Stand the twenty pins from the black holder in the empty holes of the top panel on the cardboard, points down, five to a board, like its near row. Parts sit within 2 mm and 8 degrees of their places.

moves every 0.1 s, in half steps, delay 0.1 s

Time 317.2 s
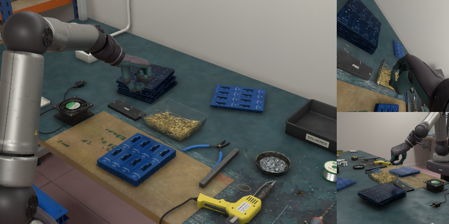C531 R475674564526594478575494565000t518540606i519551608m506545562r490543556l478542551e423591476

R513520379
R513552384499498503500
R511566395499498503500
R509572413
R505566436498498501500
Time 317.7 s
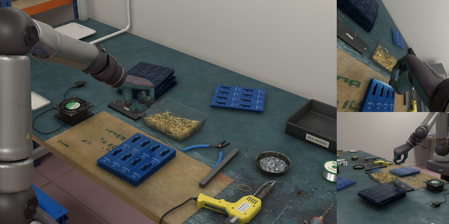C531 R478683541526594478574495567000t518541606i519551608m506545562r490543556l478542551e420585463

R503554458
R501540476
R500522489
hold
R499500498
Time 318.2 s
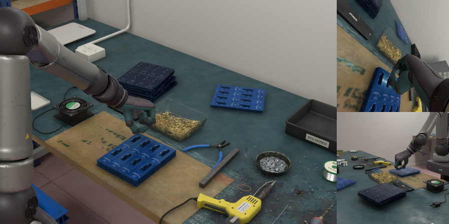C531 R478692535526594477574496567000t518541606i519551608m506545562r490543556l478542551e420585464

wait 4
R497498486494500496500
R493500475488500492500
R488502468486500491500
R490502469488500490500
R493502477
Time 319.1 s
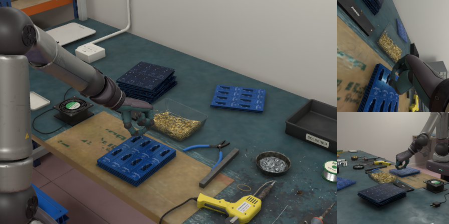C531 R477692531530591471574497567000t518541606i519551608m506545562r490543556l478542551e419585464

R496504484
hold
R499504496
hold
R501504497
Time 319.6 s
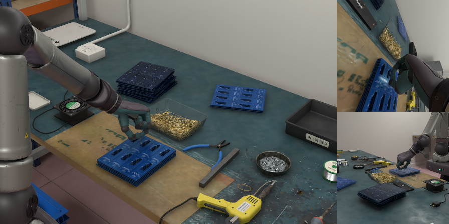C531 R476693529532590469574497567000t518541606i519551608m506545562r490543556l478542551e419585464

hold
hold
hold
R499500498
hold
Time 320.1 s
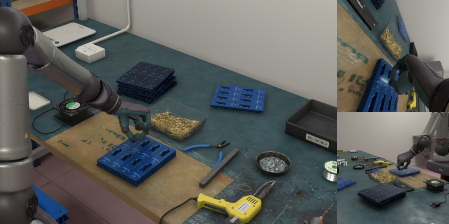C531 R476693529532590469574497567000t518541606i519551608m506545562r490543556l478542551e419585464

hold
R501498497
R501494497
R502496499
hold
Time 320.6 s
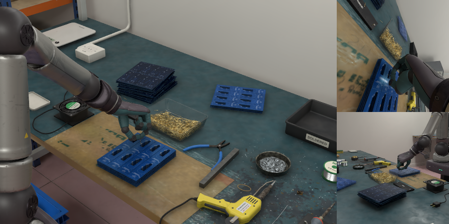C531 R476693529532590469574497568000t518541606i519551608m506545562r490543556l478542551e419585464

R500502500
R499502498
R501502497
hold
hold
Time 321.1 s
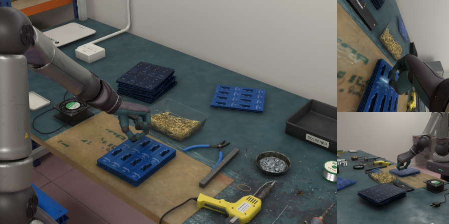C531 R476693530532590469574497567000t518541606i519551608m506545562r490543556l478542551e419585464

hold
hold
R499498496
R499496496
hold
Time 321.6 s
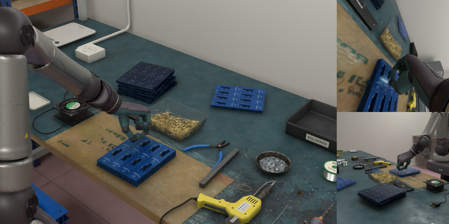C531 R476693529532590469574497567000t518541606i519551608m506545562r490543556l478542551e419585464

hold
R501500497
R501502497
hold
hold
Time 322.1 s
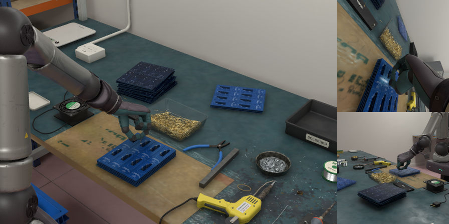C531 R476693529532590469574497567000t517541606i519551608m506545562r490543556l478542551e419585464

hold
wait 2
R499496498
R500494500
R504492509503500503500
R508492521509500507500
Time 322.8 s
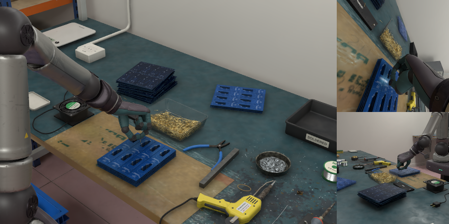C531 R476693529532590469574497568000t518541606i519551608m506545562r490543556l478542551e419585464

R511492528512500510500
R511494528515500511500
R507494519
hold
hold
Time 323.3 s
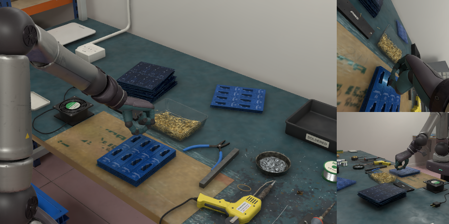C531 R478692535526594477574496567000t518541606i519551608m506545562r490543556l478542551e420585464

hold
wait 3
R497498486495498493500
R492500473491500487500t502515491i503485488
R489502466487500483500
R490504469488500485500
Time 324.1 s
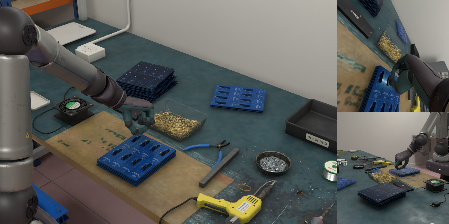C531 R477692533530592474574495568000t518541607i519551608m506545562r490543556l478542551e419585464

R494504479
R497504486
R499502492
R500502496
R499504498
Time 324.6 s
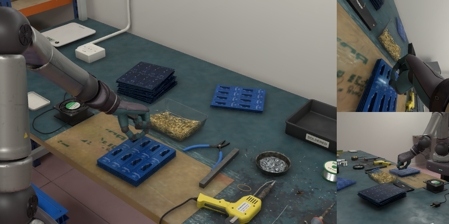C531 R476693529535589470573494568000t518541607i519551609m506545562r490543556l478542551e418585464

R499504498
hold
hold
hold
hold
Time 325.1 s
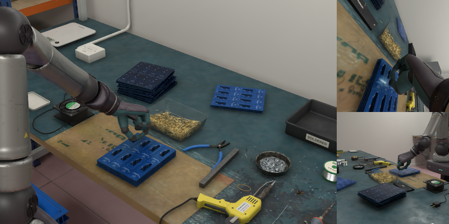C531 R476693529535589470573495568000t518541607i519551609m506545562r490543556l478542551e418585465

hold
R501498497
R501496497
hold
hold
R501500497
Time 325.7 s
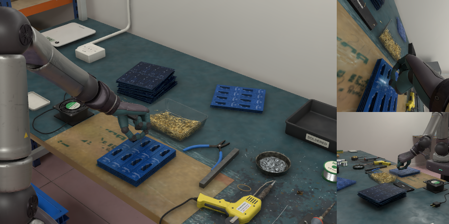C531 R476693529534589470573495568000t518541607i519551609m506545562r490543556l478542551e418585464

R501502497
hold
hold
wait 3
R501502497
R501504497
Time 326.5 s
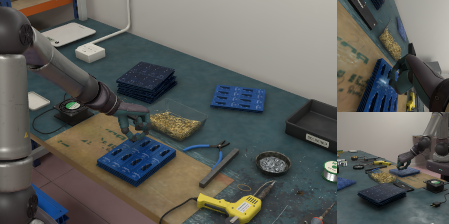C531 R476694529534589470573495568000t518541607i519551609m506545562r490543556l478542551e418585465

R500506496
R500506496
hold
hold
hold
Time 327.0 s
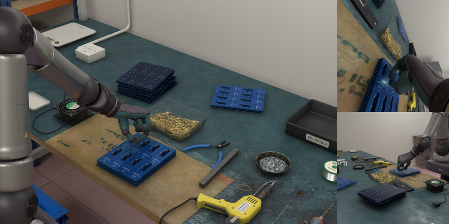C531 R476695529534589470573495568000t518541607i519551609m506545562r490543556l478542551e418586466

R499498498
hold
hold
Rt501508496i501492495
R501500497t500500499i500499500
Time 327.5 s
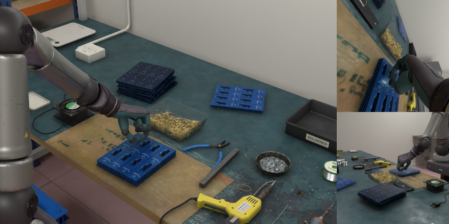C531 R476695529534589470573495568000t518541607i521551609m506545562r490543556l478542551e418586466

Rt500497500i499502500
Rt500495500i498505500
Rt500492501i498510500m500499503r500499502l500499501
Rt500495500m500499507r500496504l501498505
Rm500498507r500499505l500499503
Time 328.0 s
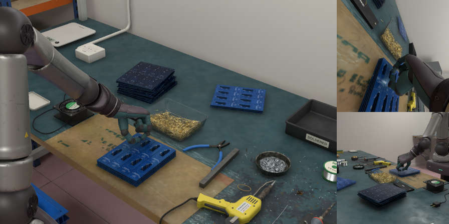C531 R476695529534589470573495568003t518534607i519560609m506544566r490542558l478541553e418586466

Ri499501499m500499507r500499503l501499505
Rm500500505r500501504l501499504
Rm500501504
R499496498r500500503l500499502
R499490498r500500502
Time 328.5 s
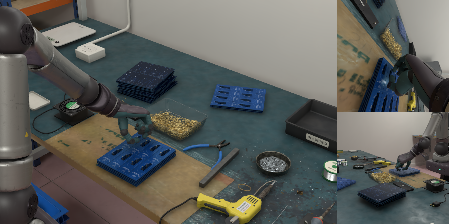C531 R476695529534589470573495568004t518533607i518561608m506543574r490541564l479539559e418586466

R500480500l500500501
R500470504r500499501
R498458516503502501500r500499501
R493444533
R491434555505502502500
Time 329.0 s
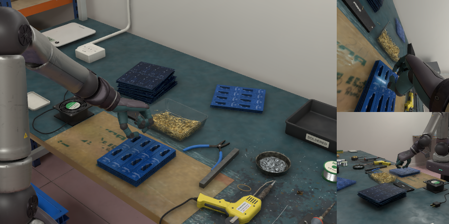C531 R476688532534589471574494567004t518533607i518561608m506544574r490540566l479539559e418585463

R486428576505502502500
R483432594506502504500
R480442609506502504500
R479466613506502504500
R480496615506502504500
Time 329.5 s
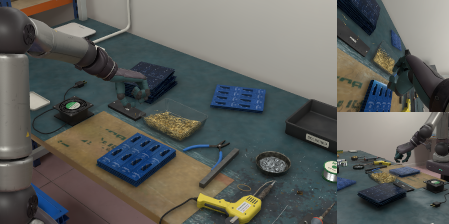C531 R472675555531591474575494566004t518533607i518561608m506544574r490540566l479539559e419587469

R482536603506502504500
R485572583506502504500
R489590556508500503500
R494590530
R498574511505500502500
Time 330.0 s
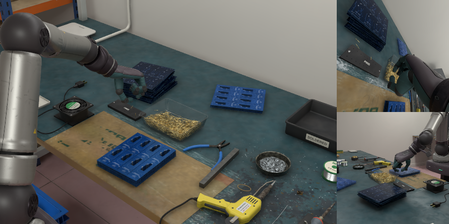C531 R469689570528593477576493565004t518533607i518561608m506544574r490540566l479539559e420597487

R499556503
R501536497503502501500
R501524497
R500514496
hold
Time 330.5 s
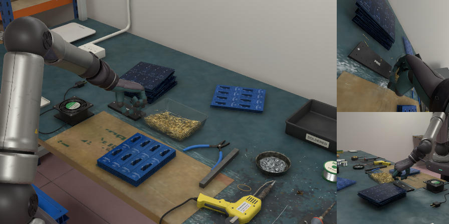C531 R469698571527594478576493564004t518533607i518561608m506544574r490540566l479539559e419600491

R499500498
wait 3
Rt500504500i501495500
hold
Rt500504500i501495500
Ri500495500
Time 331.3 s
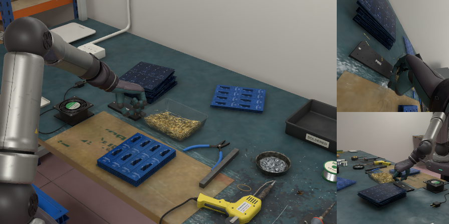C531 R469698571527594478576493564000t518537607i519556608m506544574r490540566l479539559e419600491

Ri500495500
Rt500502500
Rt500503500
Rt500504500
Rt500500499
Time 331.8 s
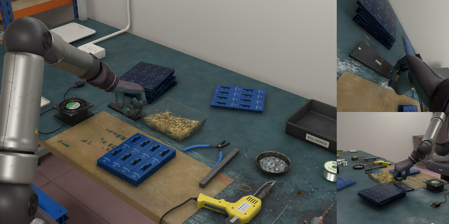C531 R469698571527594478576493564000t518540607i519552608m506544574r490540566l479539559e419600491

Rt500502498i501496498m500500499r500500499l500500499
Rm500500497r500500497l500500498
Rt501508496i502492495m500500497l501500497
Rt501509495i501492495m500500497r500500497
Rt502514491i503487491m500500497r500500497l501501498
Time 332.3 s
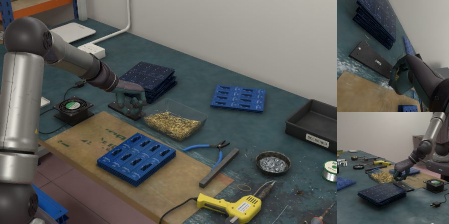C531 R469698571527594478576493564000t517540606i519551608m507544571r490540563l479539557e419600491

Rt502515490i503486489m500500497l500500498
Rm500500497r500500497l500500498
Ri503485489m500500497l500500498
Rm500500497r500501497l500501498
Rm500500497l500501498
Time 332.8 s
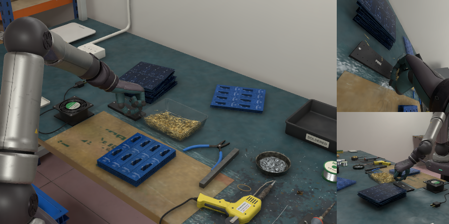C531 R469698571527594478576493564000t517540606i519551608m507544566r490540559l479540554e419600491

hold
Rm500501498r499501499l500501498
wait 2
R501496497r500501499
R501492497
hold
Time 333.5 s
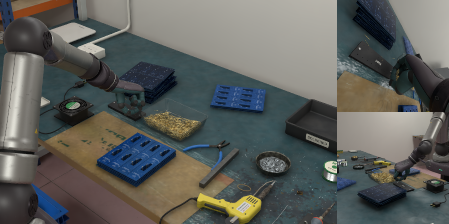C531 R469698571527594478576493564000t517540606i519551608m507545563r490542556l478541551e419600491

hold
hold
hold
R499496498
R499494498
R499490498
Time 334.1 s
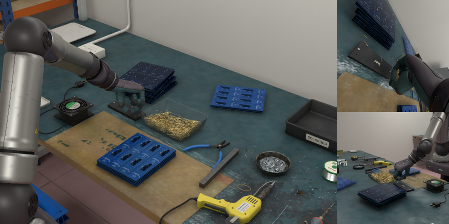C531 R469697571527594478576493564000t517540606i519551608m507545563r490542556l478541551e419600490

R501490497
R501488497
R501486497e508496493
R499480498
R500472496500498500500
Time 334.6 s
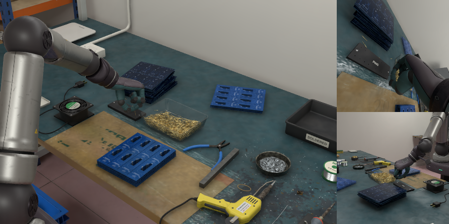C531 R469695571527594478576493564000t517540606i519551608m507545563r490542556l478541551e420599489

R500458494
R501442485501498502500
R502428467499498503500
R504424443
R505446419499498503500
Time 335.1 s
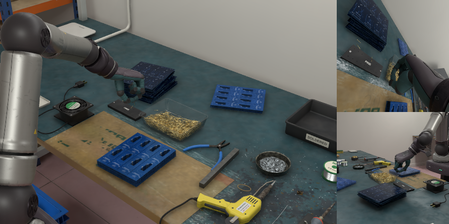C531 R469681565527594478575494565000t517540606i519551608m507545563r490542556l478541551e421593480

R504476400499498503500
R507512395
R506536399496498501500
R503552419
R501554442498498501500
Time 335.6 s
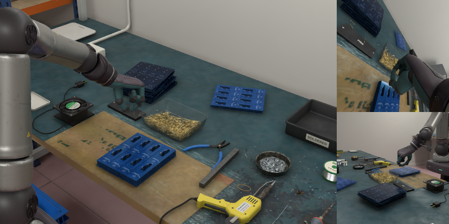C531 R470686544526594477574496567000t517540606i519551608m507545563r490542556l478541551e419586466

R502546465
R501534480501498502500
R501518491
hold
hold
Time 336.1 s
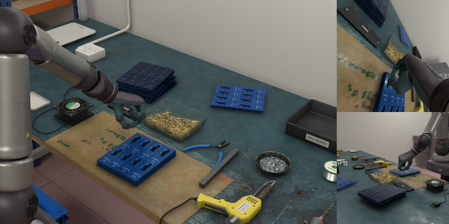C531 R470692541525594477574496567000t517540606i519551608m507545563r490542556l478541551e419586467

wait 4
R512500491
R523502487501500502500
R528502485
R525502486
R517502489
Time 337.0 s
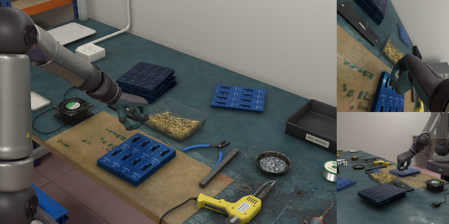C531 R474692540525594477574497567000t517540606i519551608m507545563r490542556l478541551e420586466

R510504492
hold
R501502497
R501502497t503516490r500501499
R501504497
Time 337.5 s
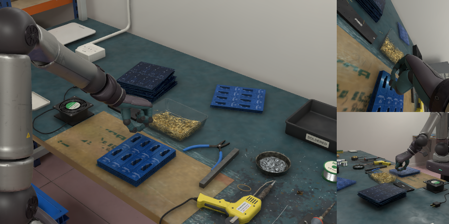C531 R476693539525594477574497567000t517540606i519551608m507545563r490542556l478541551e420586467

hold
hold
hold
hold
hold
R499498498
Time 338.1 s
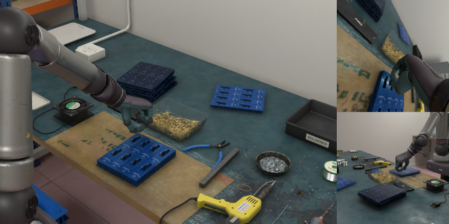C531 R476693539525594478574497567000t517540606i519551608m507545563r490543556l478541551e420586467

R499496498
hold
hold
R499500496
R499502496
hold
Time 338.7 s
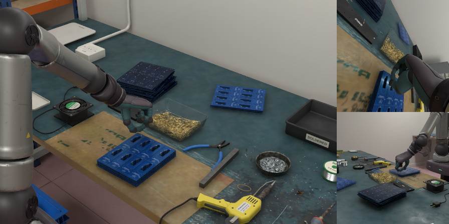C531 R476693539525594477574497567000t517540607i519551608m507545563r490543556l478541551e420586467

hold
R501500497
hold
hold
hold
R501500497
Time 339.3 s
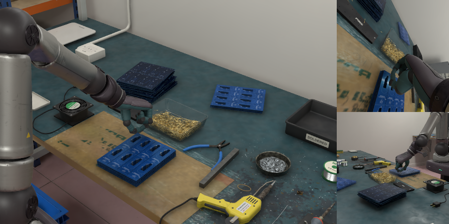C531 R476694539525594477574497567000t517540607i519551608m507545563r490543556l478541551e420587467

R501502497
R501504497
R501506497
hold
hold
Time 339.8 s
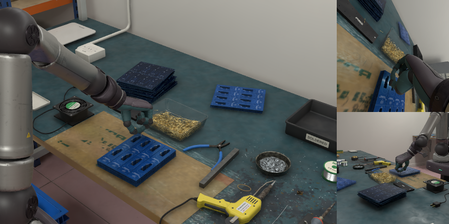C531 R476695539525594478574497567000t517540607i519551608m507545563r490543556l478541551e420587468

hold
hold
hold
Rt502508495i502492495
Rt499500500i500499500
Rt500498500i500502500
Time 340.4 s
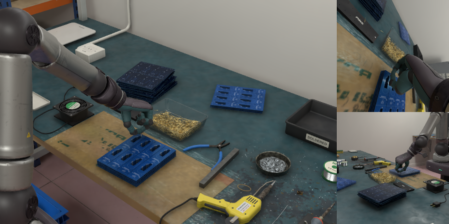C531 R476695539525594477574497567000t517540607i519551608m507545563r490543556l478541551e420587468

Rt500495500i499505500
Rt501491501i499511500m500500502r500499502l500499501
Rt500495500i499509500m500499505r500497503l501498505
Ri499505500m500500506r500498506
Ri500501500m500500506r500499504
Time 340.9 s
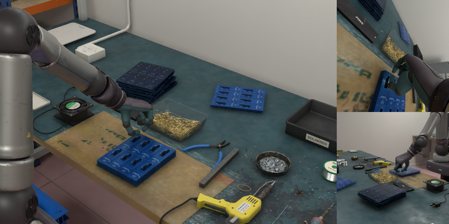C531 R476695539525594477574497567005t517533607i518561608m507544566r490541558l478540554e420587468

Rm500500506l500500502
R499500496m500499504r500500502l500500502
R499498496t501500500m499499503
R499492498r500500502l500500502
R502482499498500501500m500500501r500500502
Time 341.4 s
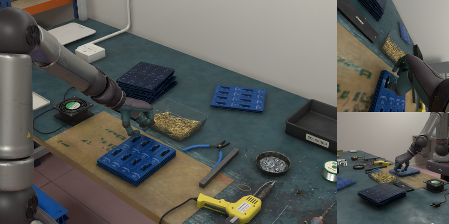C531 R476695539525594477574497567004t518533607i518561608m506543574r490541563l478539558e420587468

R502474499495502498500r500500502l501500502
R505464502489506494500r500500502
R512454508482508488500r500500502
R526448518475510484500
R545448528469512480500
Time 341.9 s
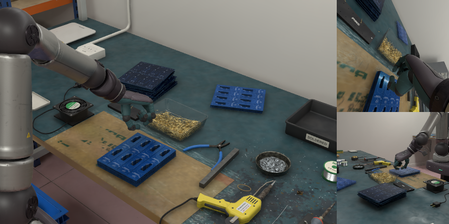C531 R477688539528591470576499565004t518533607i518561608m506543574r490540566l479539560e420587469

R563458536464516478500
R574470542463516476500
R581486544463516476500
R584498545463516476500
R584510545463516476500
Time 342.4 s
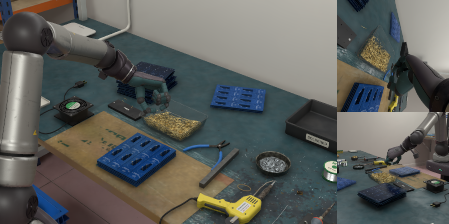C531 R492680547537574443583502556004t518533607i518561608m506543574r490540566l479539560e424599488

R582520546463514476500
R573526540468512478500
R562528532471512481500
R545528521479508484500
R528526513485506489500
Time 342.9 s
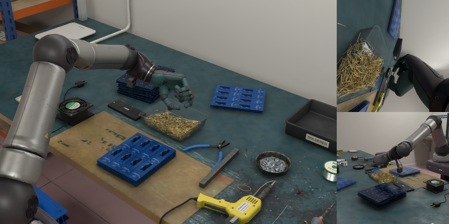C531 R508684556539550423589501546004t518533607i518561608m506543574r490540566l479539560e431622508

R515518505491504493500
R507508502494502496500
hold
hold
hold
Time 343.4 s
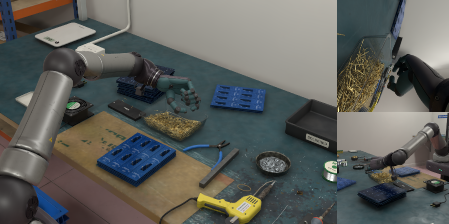C531 R511687557540544419590500544004t518533607i518561608m506543574r490540566l479539560e432627511

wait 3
R489500500e501498497
R475500503502498499500
R456498508
R442498512500496500500
R436498512500496500500
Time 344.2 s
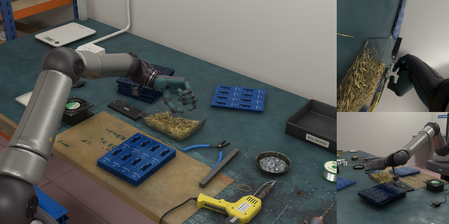C531 R506687558540544420589500545004t518533607i518561608m506543574r490540566l479539560e429626511

R438500511500496500500
R450498510
R464500507500498500500
R482498503
hold
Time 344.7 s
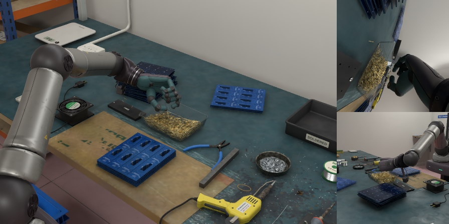C531 R495687561543544421588500547004t518533607i518561608m506543574r490540566l479539560e424625511

hold
hold
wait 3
R492500507
R484500519
R473500536
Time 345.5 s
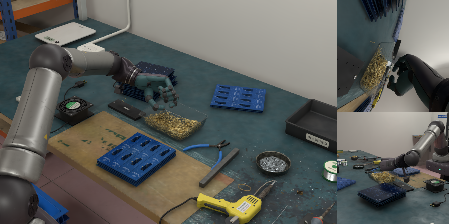C531 R493688563543544421588500547004t518533607i518561608m506543574r490540566l479539560e423626512

R466500550
R461500556
R463500553
R471500541
R478500528
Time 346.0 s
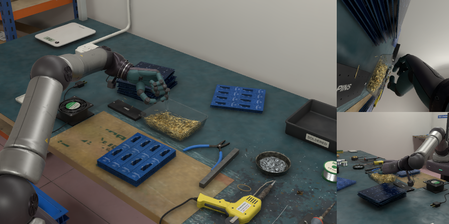C531 R486688574543544421588500547004t518533607i518561608m506543574r490540566l479539560e422637517

R488500513
hold
hold
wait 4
R499494498504502500500
R497490499510504503500
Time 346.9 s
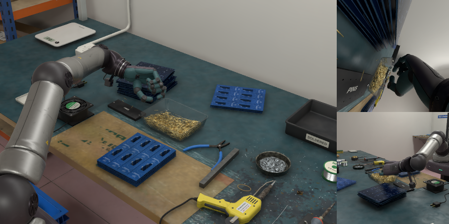C531 R485688576542545421588499547004t518533607i518561608m506543574r490540566l479539560e421640518

R493488503518508502500
R488490502522512502500
R481492505529516502500
R478494504534518504500
R477494507538520505500
